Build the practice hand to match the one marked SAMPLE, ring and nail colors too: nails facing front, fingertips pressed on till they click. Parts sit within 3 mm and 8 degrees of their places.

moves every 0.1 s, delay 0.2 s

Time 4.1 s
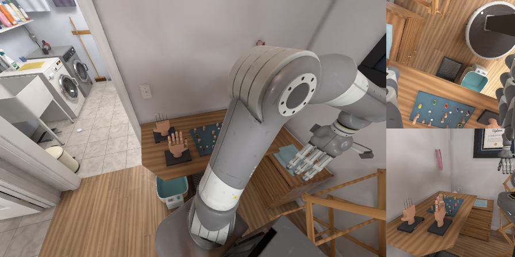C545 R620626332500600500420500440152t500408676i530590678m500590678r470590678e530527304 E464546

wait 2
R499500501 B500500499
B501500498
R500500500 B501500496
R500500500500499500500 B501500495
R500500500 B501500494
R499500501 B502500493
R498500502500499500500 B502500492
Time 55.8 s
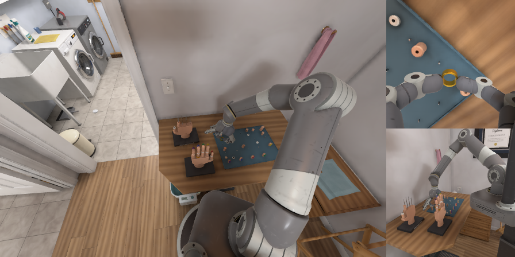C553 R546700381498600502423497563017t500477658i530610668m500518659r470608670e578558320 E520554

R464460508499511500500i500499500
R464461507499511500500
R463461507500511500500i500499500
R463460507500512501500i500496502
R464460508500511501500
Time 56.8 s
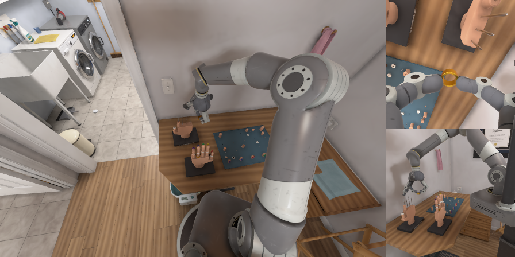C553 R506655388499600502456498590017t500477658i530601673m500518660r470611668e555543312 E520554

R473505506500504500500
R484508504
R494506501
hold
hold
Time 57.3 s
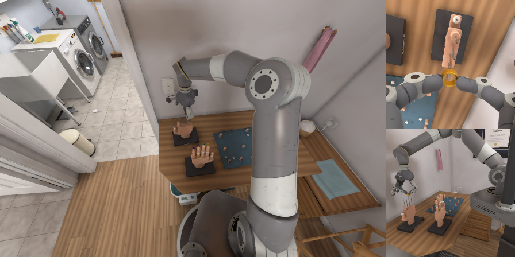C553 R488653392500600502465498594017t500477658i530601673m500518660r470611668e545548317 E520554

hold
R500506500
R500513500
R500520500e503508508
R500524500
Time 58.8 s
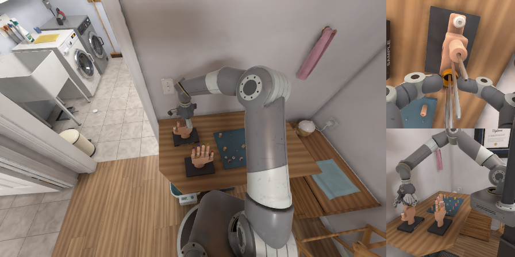C553 R488677392499600503465497594017t500477658i530601673m500518660r470611668e543557325 E520554

Rt500500501m500499500
Rt500498500m500502500
Rt500497500m500503500
Rt500495500m500505500
Rt500497500i500511494m500504500r500506495
Ri500516490m500503500r500508493
Ri500516489r500509492
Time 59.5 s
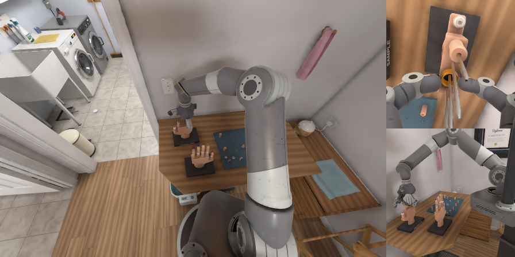C553 R488677392499600503465497594024t500474658i530601673m500522660r470611668e544557325 E520554

R501499500i500511491r500509493
R501496500i500509493
R500487500i500506495m500501500r500503497
R500475500r500501499
R502464499r500501499
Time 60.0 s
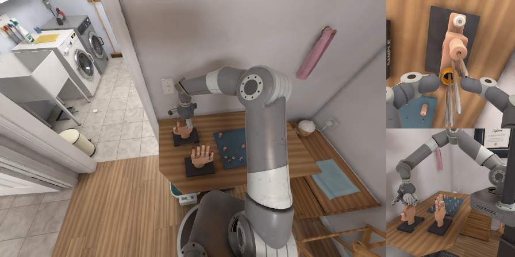C553 R488675392499600503465497594027t500473658i530622659m500524660r470624658e544557325 E520554

R506456500499501500500i500501499r500504496
R517460500499502500500
R532474500500503500500e519486485
R543494500500504500500r500504496
R546514500499505500500
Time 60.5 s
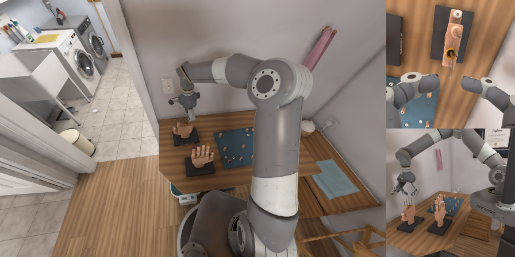C553 R493655392499600503467497594028t500473658i530625657m500524660r470622659e547548317 E520554

R543527500499506500500
R540534500500506500500
R539535500500506500500
R539536500500506500500
R539536500500506500500
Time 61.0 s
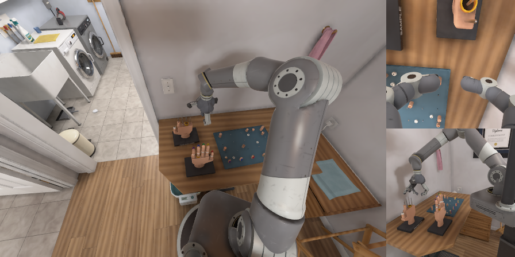C553 R517667392499600503477497597028t500473658i530625657m500524660r470622660e558547315 E520554

R538536500500506500500
R537536500501505500500
R535537500501504500500e518516510
R530537500500504499500e516518511
R523535500500504499500
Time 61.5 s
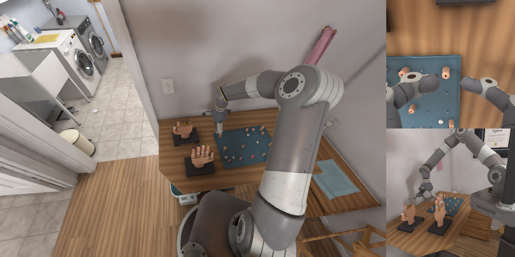C553 R538687393499600503488497599028t500473658i530625657m500524660r470622660e567553320 E520554

R515530500501502500500
R507522500
R503513499
R500505500
hold
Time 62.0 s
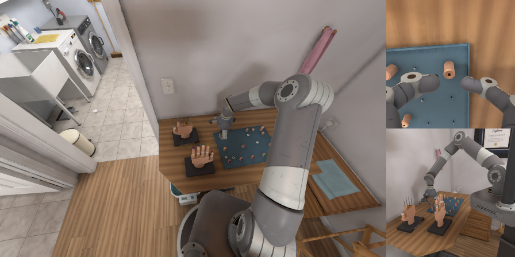C553 R548704393499600503492497600028t500473658i530625657m500524660r470622660e572563326 E520554

hold
hold
R500508500
R500515500r500503497
R500515500t500503499i500498502m500495498r500502498
R500511500t500502500i500501500m500498500r500503497
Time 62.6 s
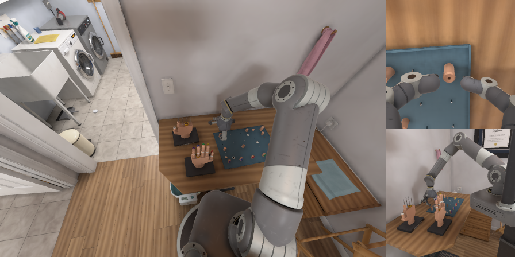C553 R547707393500600503491497600028t500473658i530625657m500524660r470622660e572565327 E520554

R500506499t500505498i500497502m500493497r500502498
Rt500501500i500500499m500501501r500504496
Rt500503499i500499501m500495498r500502498
Rt500502501i500505496m500498502r500505496
Rt500504501m500497501
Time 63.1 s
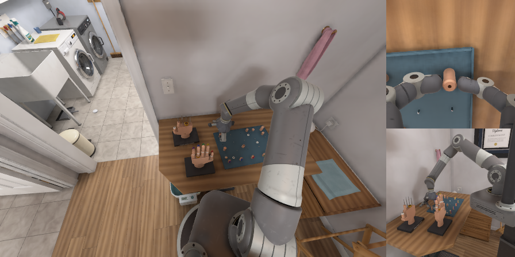C553 R548711393500600503492497600021t500476657i530620661m500520659r470620661e572568329 E520554

Rt500499500m500501501
Rt500506497i500500499m500491495r500501499
Rt500511494i500496503m500481489r500496503
Rt500514493i500492506m500479488r500493506
R500499500t500511494i500493505m500483491r500492506
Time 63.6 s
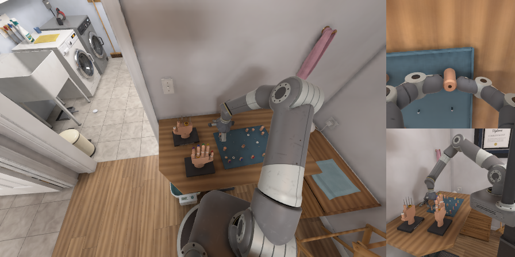C553 R548711393500600503492497600013t500479657i530621660m500516658r470621660e572568329 E520554

R500495500t500511495i500496503m500484492r500494504
R499488500t500509496i500499501m500486493r500495504
R497479500t500507497i500501500m500488495r500493504
R494472500t500505498m500491496r500493504
R486464500t500504498m500493497
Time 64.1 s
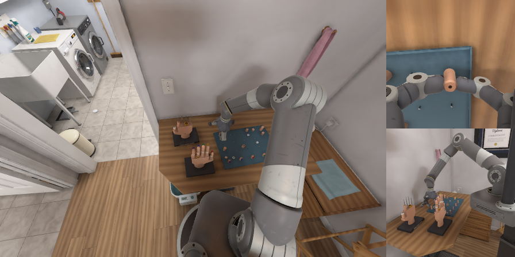C553 R547707393500600503492497600011t500481656i530608670m500515658r470610669e572566328 E520554

R478459500t500503499i500497502m500495498r500494503
R471458500t500502500i500496502m500496499r500494503
R466460500t500501500i500497501m500497499
R465460500i500500499m500498499r500499500e485484490
R465460500t500501499i500500499r500504498e486486490
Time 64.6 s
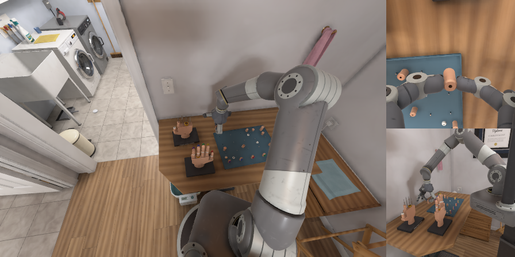C553 R536686393500600504492496600013t500480657i530605672m500516660r470600674e567554321 E520554

R465460500i500502499m500499499r500508496
R465461500i500504498m500498499r500509495
R465461500m500497498
R464461500t500503499i500498501m500494498r500499500
R461465500i500495503m500494497r500495503
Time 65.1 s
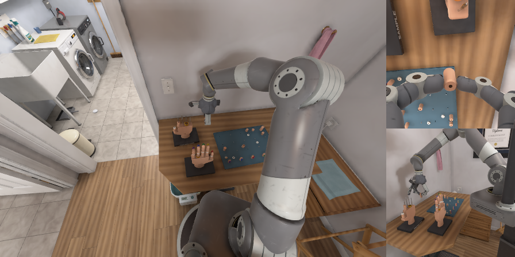C553 R516664392500600504492496600014t500480657i530607670m500517660r470607670e558546315 E520554

R458472500t500504498i500493504m500494497r500493504
R459484501i500493504r500492504
R463495501t500504499m500495498
R474504500i500496502r500495502
R485509499t500503499i500497501r500497502
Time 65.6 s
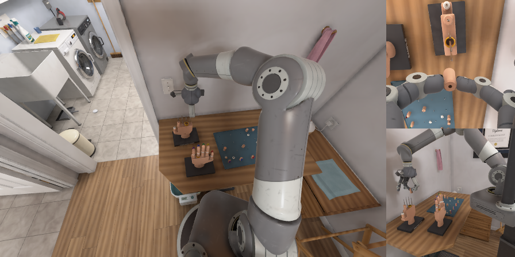C553 R494649392500600503492497600013t500480657i530600674m500516659r470599674e547544313 E520554

R494506500m500496498r500499501
Rt500502499i500502499m500497499r500503499
R500500500i500506497r500506497
Rt500501499i500509495m500497499r500509495
R500501500t500501500i500509495m500498499r500509494
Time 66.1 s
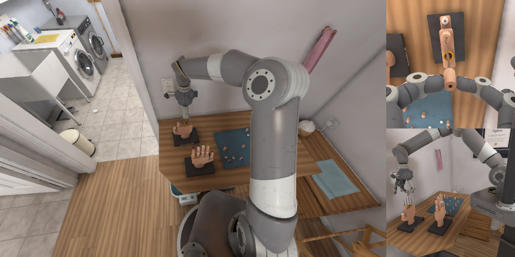C553 R488651392500600503492497600013t500480657i530598675m500516660r470598675e543546316 E520554

R501503500i500509495r500509494
R501506499i500507495r500508495
R501508499i500505497
R500509500i500503498
R500514500e502506506
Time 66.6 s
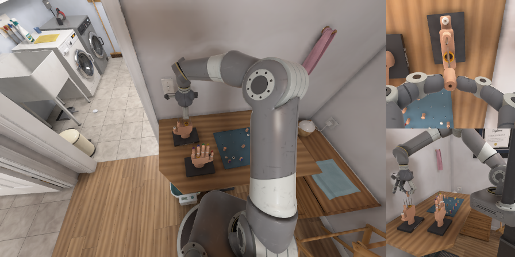C553 R488653392500600503492497600014t500480658i530611668m500517660r470611667e543547316 E520554

R500520499m500497499e502508508
R500523499
R500523499
R500522500
R501521500
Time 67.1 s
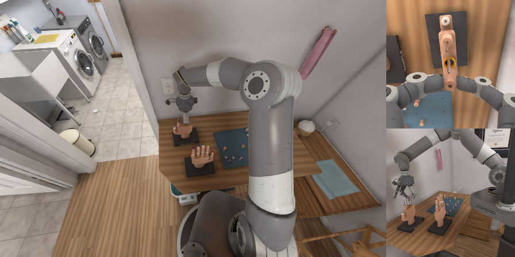C553 R488663392500600503492497600014t500479658i530613666m500517660r470613666e543550319 E520554

R501516500i500501499m500498499r500501499
R500509500r500502499
R500506499i500502498
R500506499r500502499
R500505500i500502499
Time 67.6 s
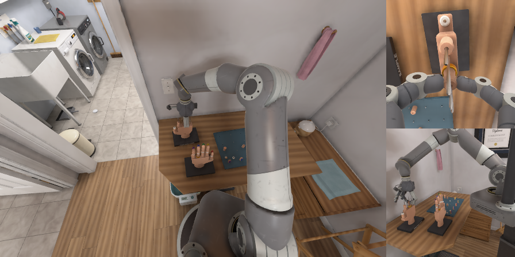C553 R488672392500600503492497600014t500479658i530613666m500517660r470615665e542554323 E520554

R500503500
hold
Ri500499501
Ri500498501m500497499
Rt500502499i500498502r500499500
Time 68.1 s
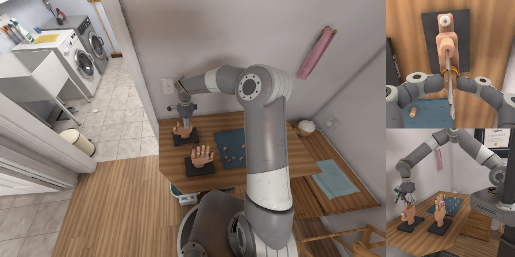C553 R488674392500600503492497600014t500480658i530615665m500517660r470616664e542555323 E520554

Rt500501499i500499501m500498499
R500501500t500501500i500501500m500499500
Rt500499500i500501499m500501500r500501499
R500497500t500498500i500501499m500502500r500501500
R500492500t500496500i500501499m500504500
R503481500t500495500m500505500
R507471500t500495500i500505496m500506500r500504497
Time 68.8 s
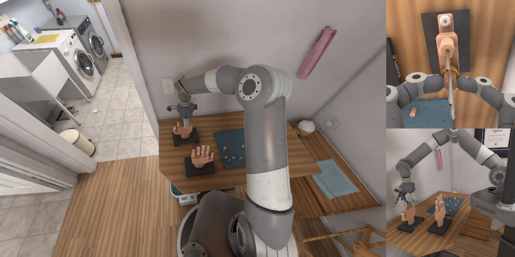C553 R488674392500600503492497600016t500479658i530615665m500518660r470616664e542554323 E520554

R519468502500498500500t500497500i500507494r500506495
R533470504499495500500i500507494r500506494
R544481505499494500500i500505496r500504496
R550493505500493500500i500503497r500505496e528494492
R552501505500492500500r500505496
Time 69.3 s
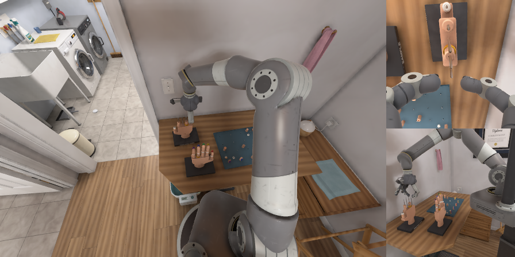C553 R496659393499600503488497599028t500474658i530621660m500524660r470620661e547547317 E520554

R552504506499492500500i500500499r500505496
R551507506499492499500i500503497
R551511506500492499500i500503497
R550514505500491500500i500503497
R550516505500490500500
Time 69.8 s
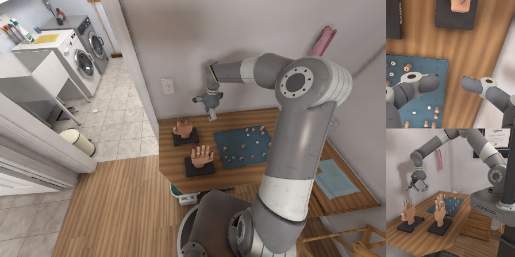C553 R525659396499600503473497596028t500473658i530620662m500525660r470624658e562546314 E520554

R549517505500490500500i500503497
R548516506500491500500i500503497e527512502
R549517505500491500500e527514502
R549517505500490500500e525514502
R549517506501490499500e524515501
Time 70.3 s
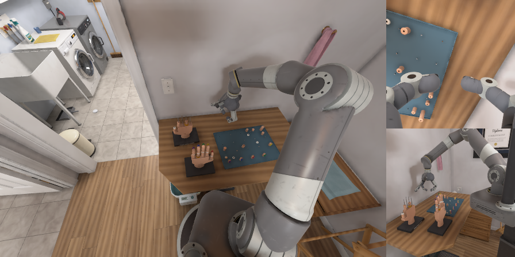C553 R552668400498600503455497589028t500473658i530617664m500525660r470625657e576551314 E520554

R549517505501491499500i500506495
R549517505500491500500
R549517505500491500500
R549517506500491499500i500505496
R549516506501491499500i500505496
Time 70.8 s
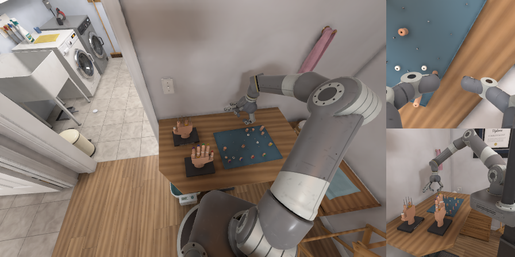C553 R580677403498600502439497579028t500473658i530617663m500525660r470625657e590560316 E520554

R549517505501492500500i500505496
R549517505500493500500i500504496
R548519505500493499500
R544521505501493499500
R537523504501495500500
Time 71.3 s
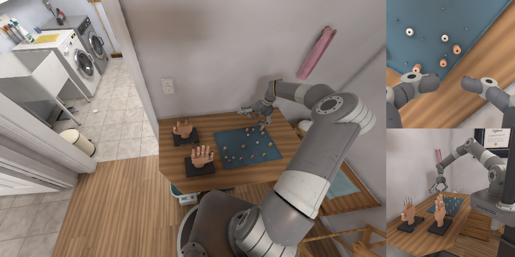C553 R607687406497600502427497568028t500473658i530623659m500525660r470625657e601573318 E520554

R527525503501496500500
R515523502500498499500
R506517501
R501509500
hold
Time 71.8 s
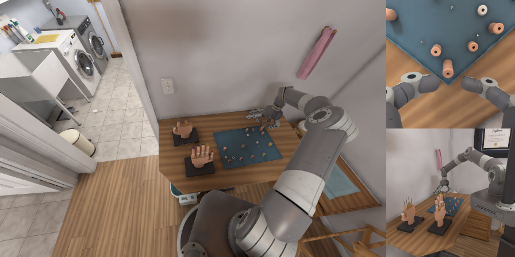C553 R625700408497600501421497561028t500473658i530624657m500525660r470625657e607588321 E520554

hold
hold
R499507500e504506499
R500514500e504510500
R500516500t500503499i500498502m500494498r500498502
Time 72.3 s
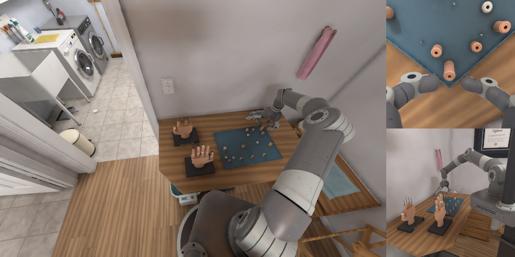C553 R626702409498600502421497561028t500473658i530625657m500525660r470625657e607590321 E520554

R500512500t500502500i500501500m500498500r500500499
Rt500505498i500497502m500493497r500498502
R500501500t500501500i500500499m500501501r500501499
R500500500i500501499r500504496
Rt500502501m500498502r500503497
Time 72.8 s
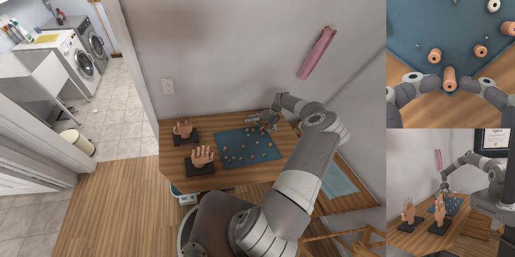C553 R626709408498600501421497561022t500475657i530624657m500521659r470622659e608594322 E520554

Rt500504501
Rt500501500i500503497m500499500
Rt500505498i500501499m500493497r500501499
Rt500509495i500497502m500485492r500498502
Rt500514493i500494505m500479488r500494505
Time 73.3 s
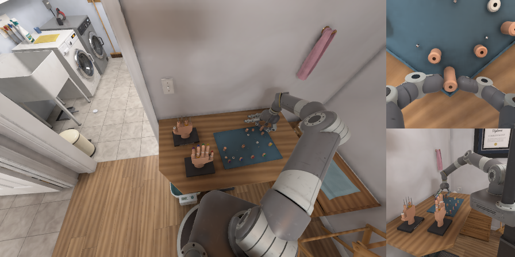C553 R626709408498600502421497561017t500478658i530622659m500519660r470622660e608594322 E520554

R500499500t500511494i500493506m500483490r500492506
R500494500t500510496i500494504m500485493r500492506
R499488500t500508496i500495503m500488494r500494504
R496480500t500506497i500495503m500490495r500498501
R490473499500501500500t500505498i500492505m500493497
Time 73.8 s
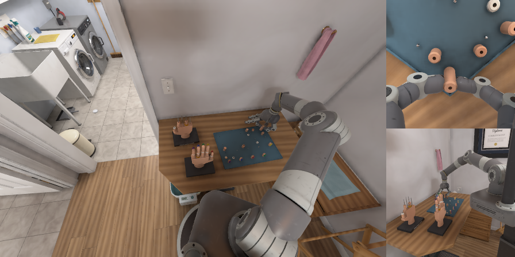C553 R626708408498600502421497561011t500481657i530612667m500515659r470611668e608594321 E520554

R478469497500502500500t500503499i500492505m500495498r500502498
R466468496500503500500t500502499m500496498
R457471495500504500500i500498501m500497499r500506496
R453475495499505501500t500501500i500502498m500498499r500509494
R452476495499505501500i500504497r500511493
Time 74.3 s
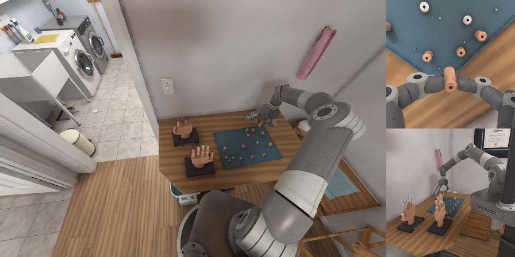C553 R616693408498600503422497563013t500481657i530602673m500517660r470602674e604580318 E520554

R453476495499505500500i500505497r500510493e483475495
R452476494499506500500m500497498
R452477494500506501500t500502499i500501499m500496498
R452477495500506501500t500503498i500498501m500495498r500503498
R453477494499506500500i500497502r500502498
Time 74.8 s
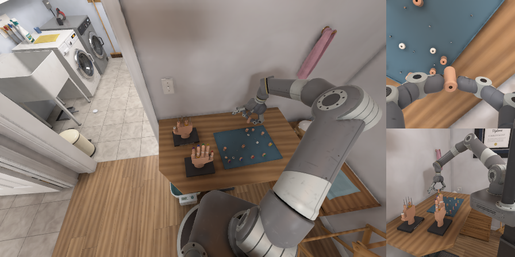C553 R590680404498600502429497571014t500480658i530607670m500517660r470611669e594564315 E520554

R452476495499506500500t500504499i500495503m500494498r500500499
R452476495499506501500i500494503r500498501
R452476494500506501500r500492505
R453477495500506500500t500503499i500496502m500496498r500492505
R452477495499506500500t500502499i500501500r500495503e479489497
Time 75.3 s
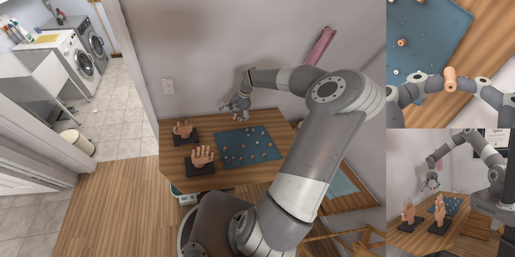C553 R563666401498600503438497579013t500480658i530602673m500517660r470611668e581552313 E520554

R452476495499506501500t500501499i500505497m500497499r500499500e480491497
R453476495500506501500i500509495m500498499r500504497e479491497
R452477494500506500500i500510494r500507495e478492498
R451480494500506500500i500510494r500509494
R450483495500506500500i500507495r500507495
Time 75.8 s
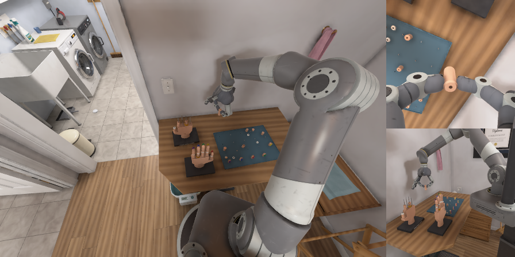C553 R536653397498600503449497586014t500480658i530604672m500517660r470605671e569545310 E520554

R449487495499505500500m500497498r500504498
R448492494499505500500t500502499i500499500m500496498r500500501
R447497494500505501500i500497502r500496503
R448499494500504501500t500503499i500495504m500495498
R454501495500503500500i500494504r500496502
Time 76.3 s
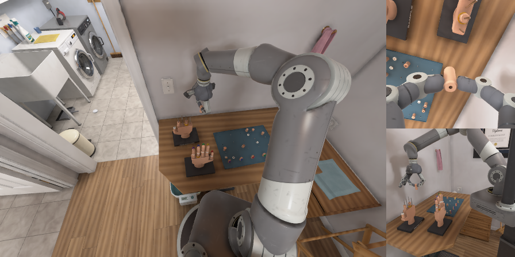C553 R507644394499600502459497591014t500480658i530613666m500517660r470614665e555543311 E520554

R461503496501503500500i500493504r500495503
R472506497m500496498r500494503
R483507498
R493505499500500501500t500502499i500501500m500497499r500499501
Ri500502499r500502499
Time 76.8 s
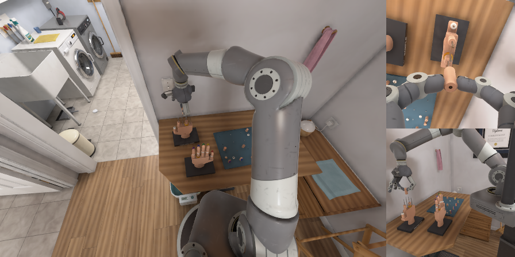C553 R484646391500600503465497593013t500480658i530605671m500517660r470606670e543546315 E520554

Ri500503498r500503498
Ri500503498r500504498
R500501500t500501499i500504498m500497499r500505497
R500504499i500504497m500498499r500504497
R500507499i500504497r500504497
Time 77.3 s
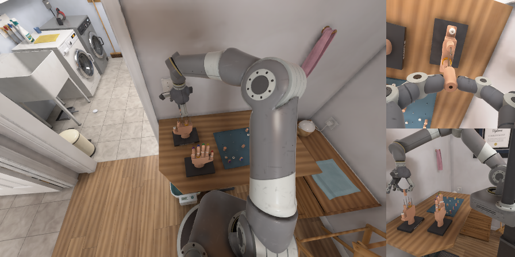C553 R482647391499600503465497593014t500480658i530607670m500517660r470607670e542547316 E520554

R500507500
R500508500t500502499i500502499m500497498r500502499e503504504
R501514499i500499501m500496498r500499501
R501520499i500496503r500496503
R500522499t500503499i500494504m500495498r500494504
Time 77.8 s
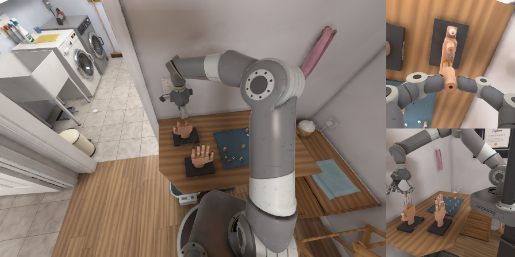C553 R482651391499600503465497593014t500480658i530612666m500517660r470613666e543548317 E520554

R500522500i500493504r500493504
R500522500i500493504r500494503
R500522499m500496498r500495503
R500522500i500498501
R500521500t500502499i500501500r500501500
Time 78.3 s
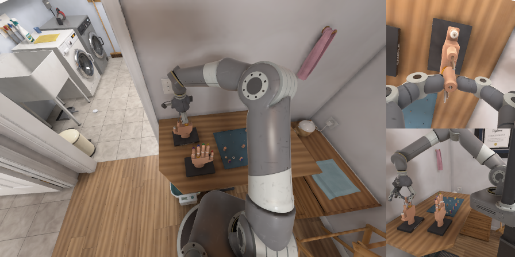C553 R482663390499600503465497593013t500480658i530605671m500517660r470605671e542552321 E520554

R501514500i500502499m500497499r500502499
R500507499i500503498r500503498
R500502499i500503498r500504498
Ri500504498r500504497
Ri500504498m500497499r500504498
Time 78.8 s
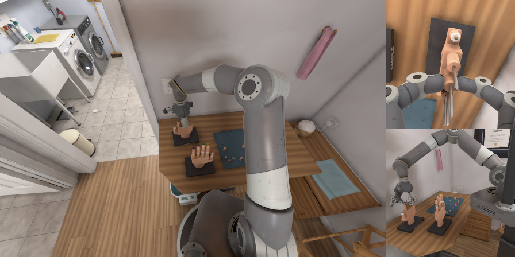C553 R482672390499600503465497593014t500480658i530605671m500517660r470605671e541556324 E520554

Ri500503498r500503498
Rt500501500m500498499
R500500500i500499500m500499500r500499501
Rt500499500i500499501m500501500r500498501
R501498500t500498500i500499501m500502500
R500492500t500496500m500503500
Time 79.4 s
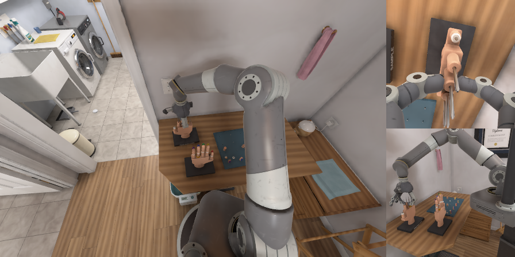C553 R482672390499600503465497593014t500480658i530609668m500517660r470611668e542556324 E520554

R500480500t500495500m500504500
R500469500t500495500i500507495m500505500r500508495
R501458499i500512492r500512491
R505454498i500512491r500512491e507483485
R521465493500496499500i500509493r500509493
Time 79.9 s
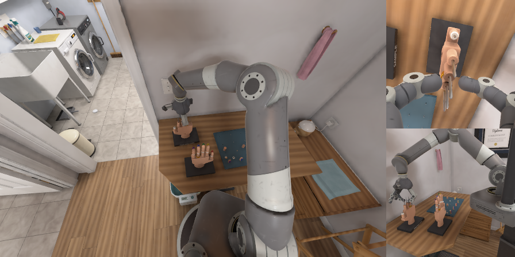C553 R482664390498600503465496593024t500475658i530610668m500522661r470610668e542552321 E520554

R538480487499493499500i500505495
R547491483499491500500i500503497r500502498
R550498482499489500500i500501499r500501499
R551501481499488500500r500502498
R550500482499488500500
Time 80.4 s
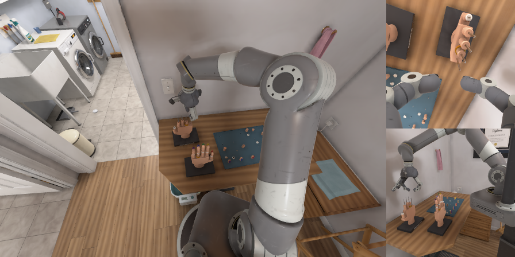C553 R496648386499600504456496590028t500473658i530621660m500524661r470623659e551541310 E520554

R550500482499488500500i500504496r500503497
R550500482499488500500i500503497e522490475
R550500482499488499500i500503497e520491475
R550500482499488499500r500504496
R549501482499489500500i500504496
